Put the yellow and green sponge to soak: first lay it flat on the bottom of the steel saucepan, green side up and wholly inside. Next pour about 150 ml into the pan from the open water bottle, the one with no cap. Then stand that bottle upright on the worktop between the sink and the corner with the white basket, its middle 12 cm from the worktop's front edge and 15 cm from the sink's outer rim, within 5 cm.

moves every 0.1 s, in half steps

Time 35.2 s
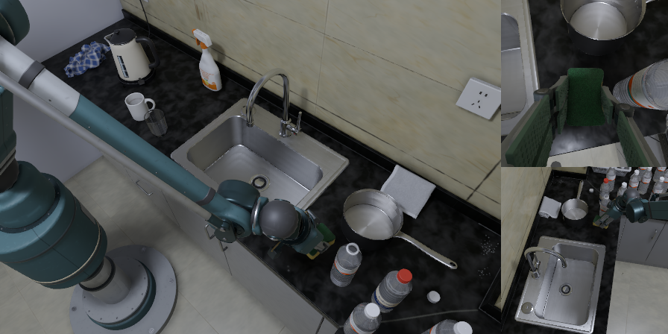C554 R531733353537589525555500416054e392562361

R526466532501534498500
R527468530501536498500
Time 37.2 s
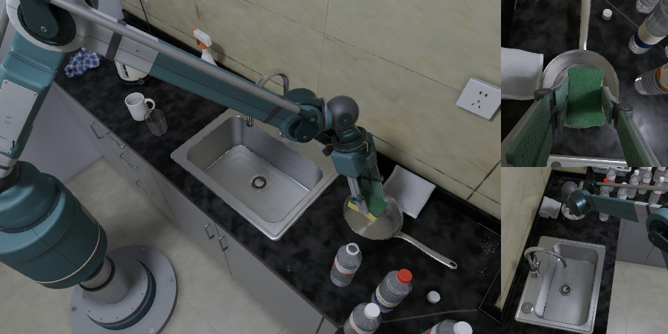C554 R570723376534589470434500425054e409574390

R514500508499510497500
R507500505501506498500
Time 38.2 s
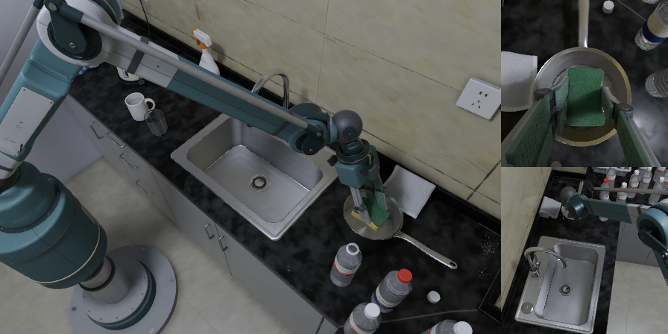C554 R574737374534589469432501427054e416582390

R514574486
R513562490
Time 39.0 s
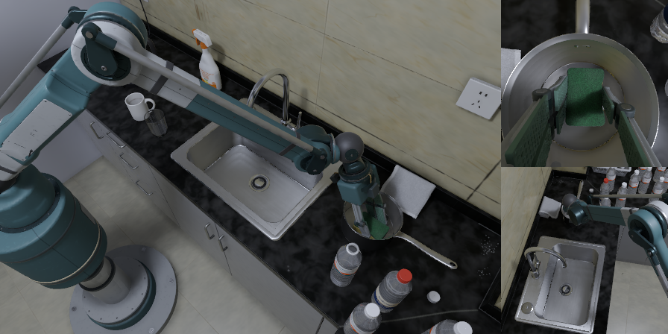C554 R577753372533589469432500427064e426594389

hold
hold
hold
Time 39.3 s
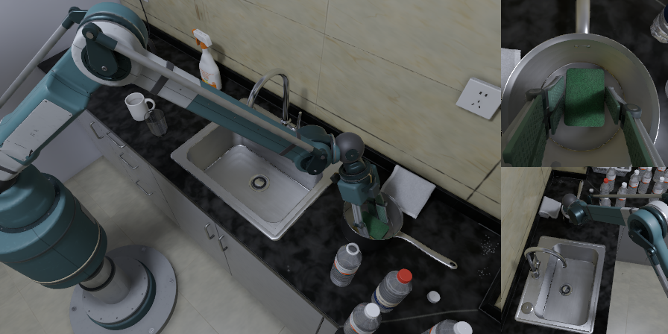C554 R577753371533589469432500427070e426594389

hold
R497480503
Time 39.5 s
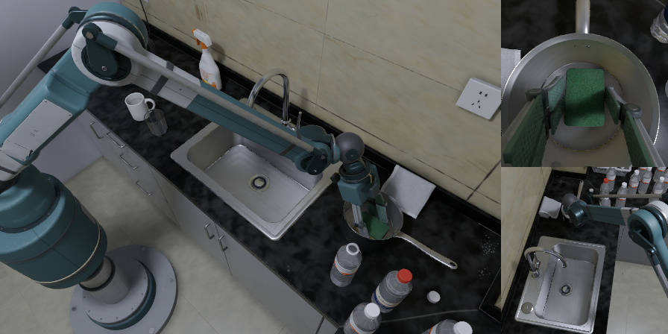C554 R577752371533589469432500427070e426594389

R493458508
R487436512
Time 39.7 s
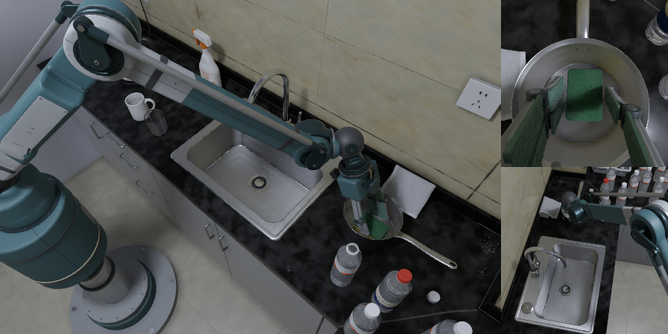C554 R576746373533589469432500427070e424591390

R484424513
R477410515499498497500
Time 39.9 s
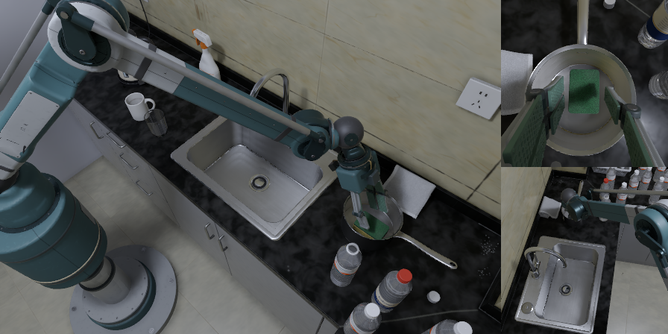C554 R574737374533589469432500427070e419585390

R468408511498498495508
R445428491490494487500
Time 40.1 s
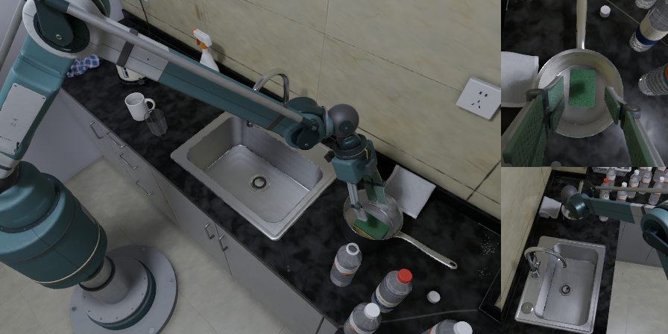C554 R570727375536588468433500426070e413578390

R424456470485490479516
R412484456481488473500
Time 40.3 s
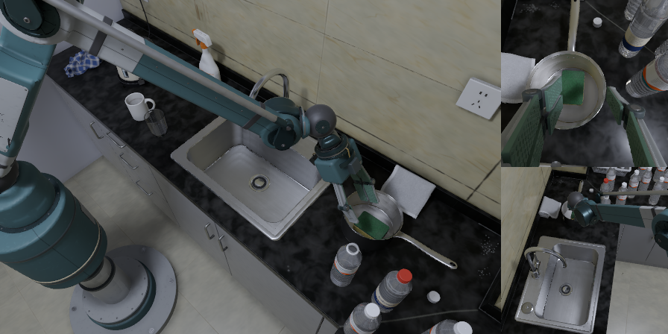C554 R561724370545582465436502423085e404570390

R410502449479488472517
R414510446479488472500
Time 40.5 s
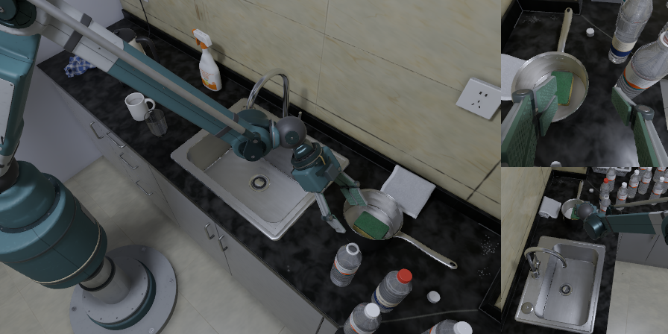C554 R551724365557573461441503419094e398564389

R415510444478488474505
R423514439480490475500
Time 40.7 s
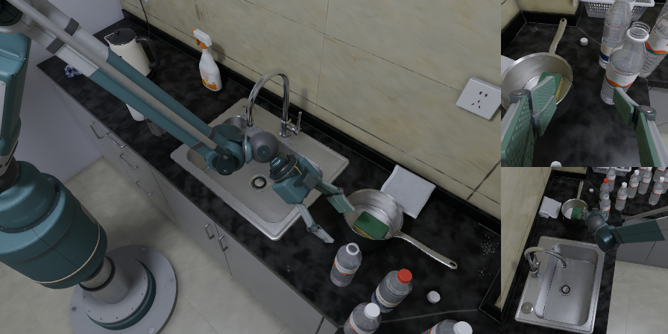C554 R541725358566563459446503416099e395562387

R436520438480490475500
R453524438482492480500
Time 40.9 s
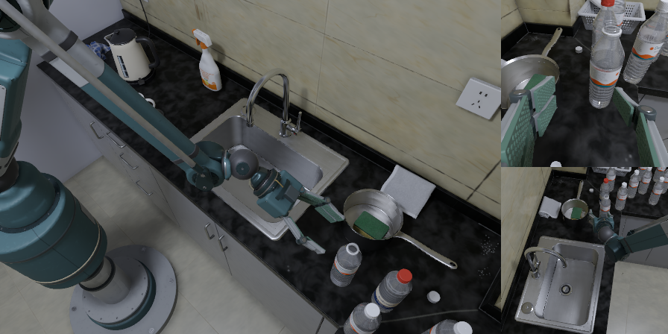C554 R535728351575552458450503413099e396563384

R468524444485494483500
R481520456489496489500
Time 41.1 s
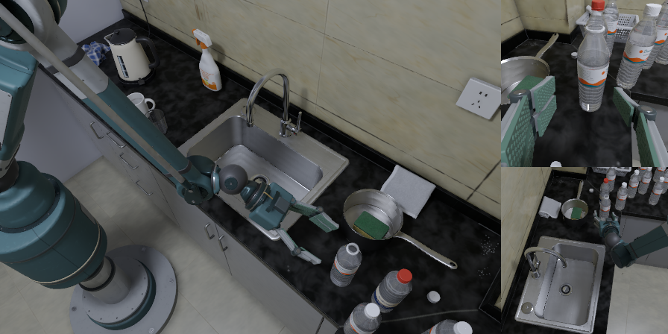C554 R532730346579545458453502412099e400566381

R490516470492498493500
R496508483
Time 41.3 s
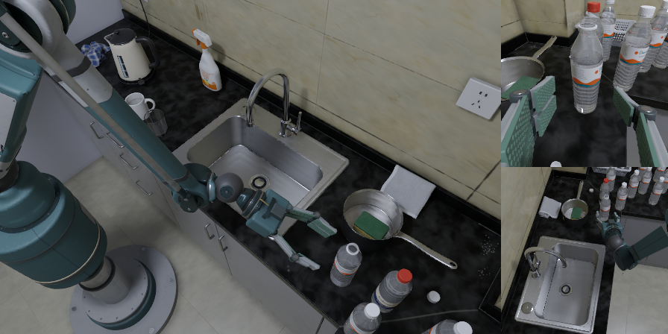C554 R531731343581542458454501411099e403569379

hold
hold
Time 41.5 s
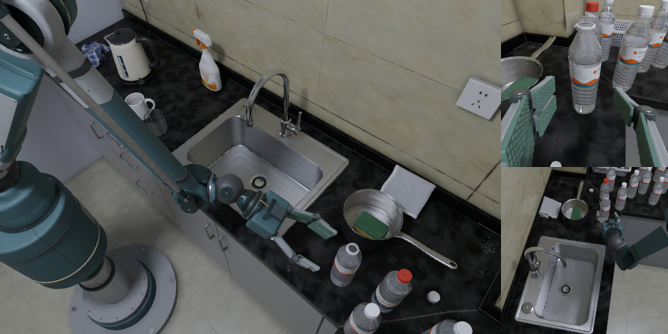C554 R531731343580542458453501412099e404569378

hold
hold
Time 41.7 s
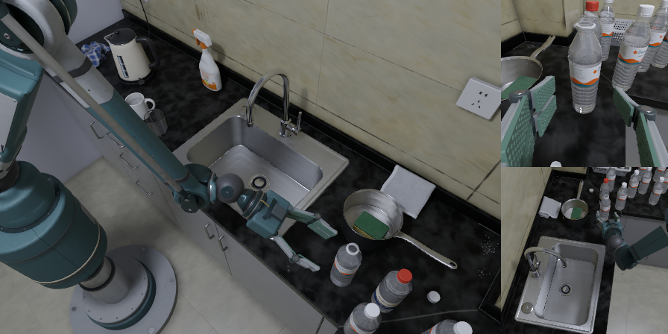C554 R531731343580542458453500412099e404569378

R500500500
R509506495
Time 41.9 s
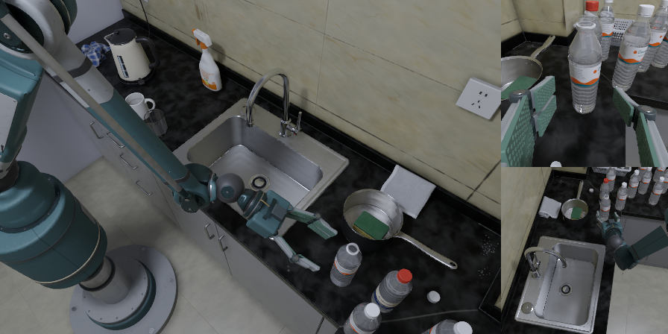C554 R531731343580542458453500412099e404569378

R522512487
R539522479
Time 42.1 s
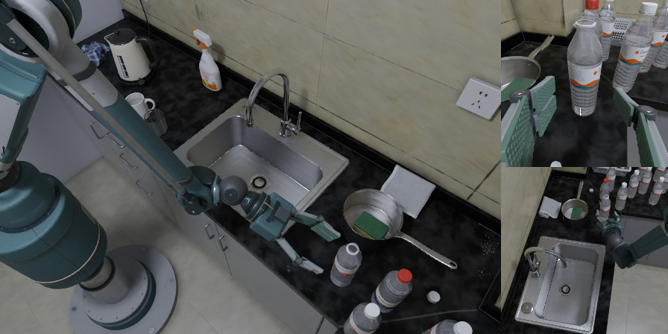C554 R534733341580542457453500412099e405571378

R552528473
R557532471
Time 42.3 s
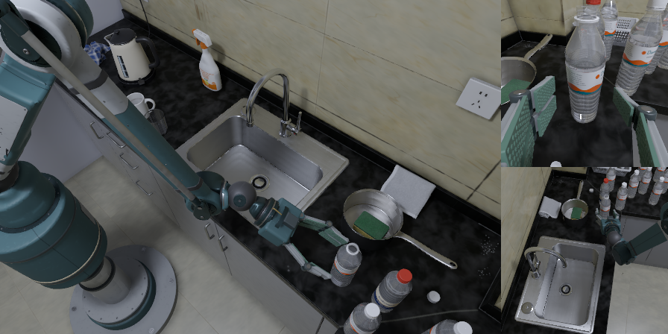C554 R541737338580542458453500412099e409574376

R555528470
R545524475
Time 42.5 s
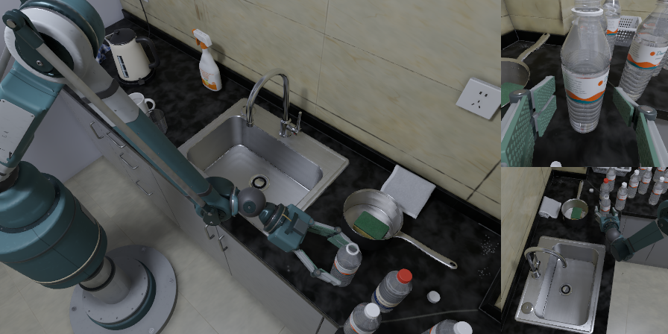C554 R547740334580542457453500412099e413578374

R533518483
R519510490
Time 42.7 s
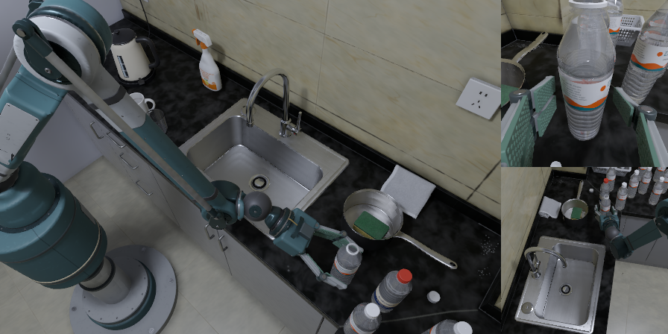C554 R550741333580542457453500412099e415581373

hold
hold
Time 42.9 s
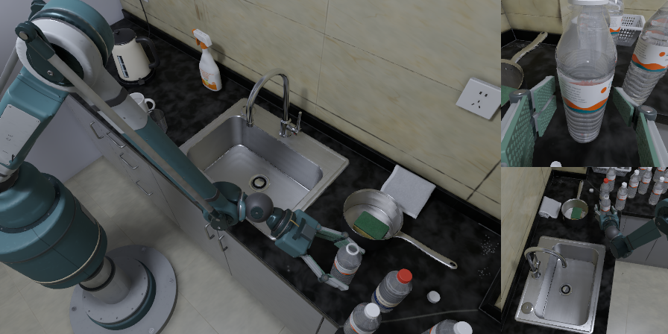C554 R550742333580542457453500412099e416582372

R500498500
R500500500500500500460
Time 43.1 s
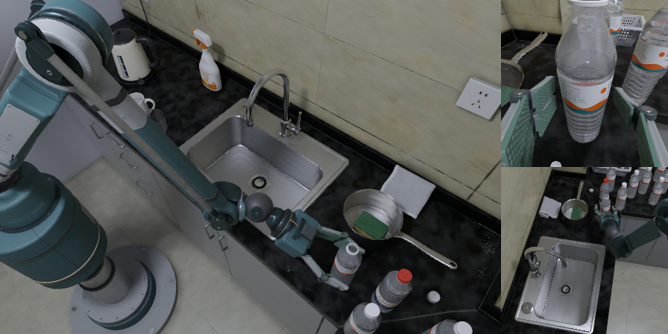C554 R550742333580542457453500412099e416582372

R500500500500500500460
R500500500500500500460
hold
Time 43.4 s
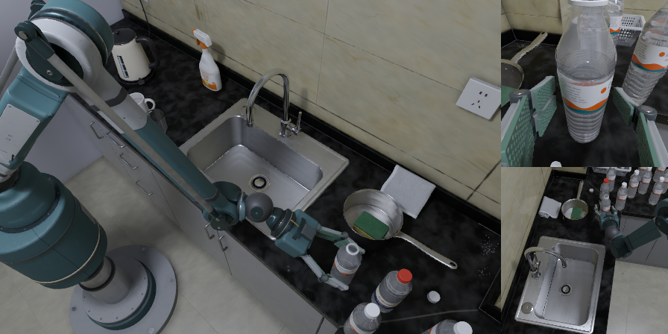C554 R550742333580542458453500412099e416582372

hold
R500500500500500500460
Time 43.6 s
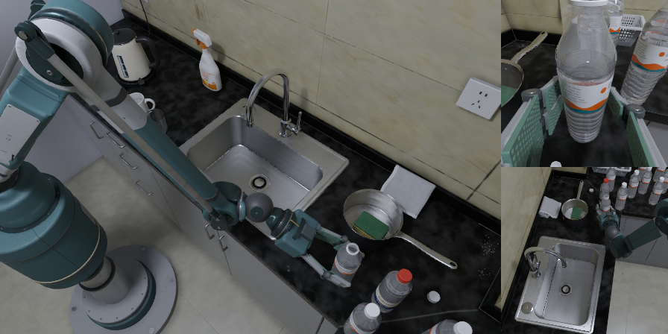C554 R550742333580542457453500412066e416582372

R500500500500500500477
hold
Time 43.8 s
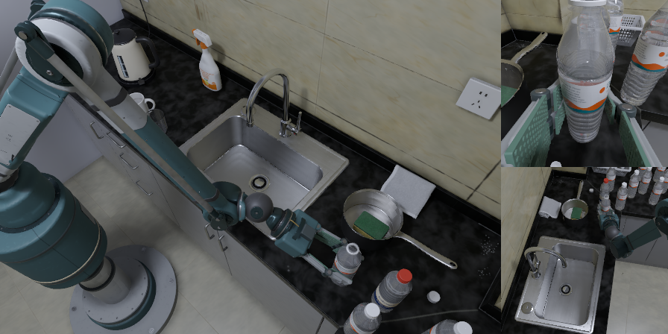C554 R550742333580542458453500412059e416582372

hold
hold
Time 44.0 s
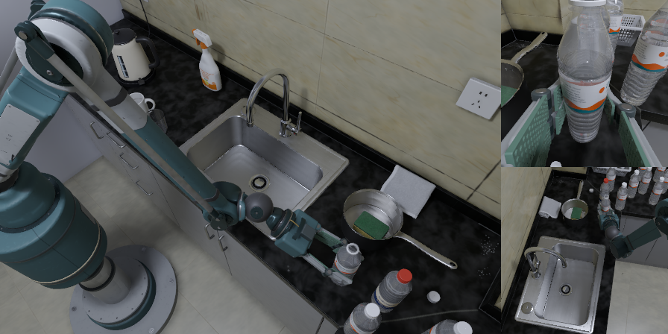C554 R550742333580542458453500412058e416582372

R500482500498500499494
R499466502497500501500
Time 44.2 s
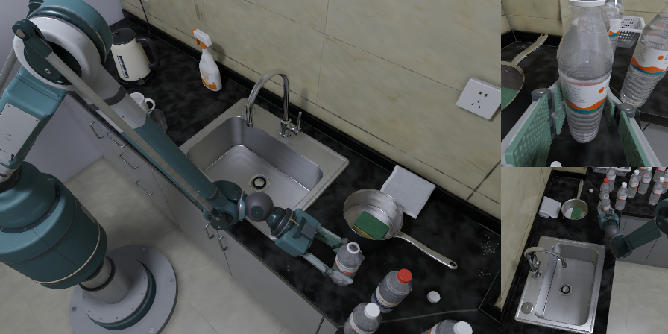C554 R550739332580542457453500412057e415581373

R500460506491502505500
R503464510484504509500
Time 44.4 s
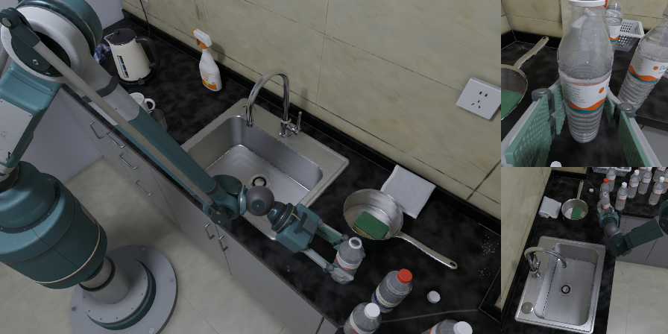C554 R550735333578543455452495412057e412578374

R502476512476508512500
R501488513471510512500
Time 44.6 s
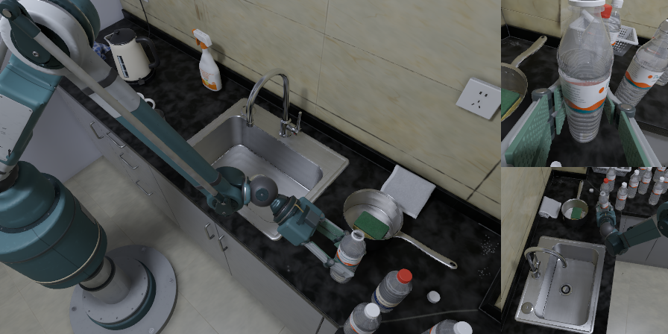C554 R550733334574543448450484415057e411576377

R505494515471510514500
R505494515472510517500
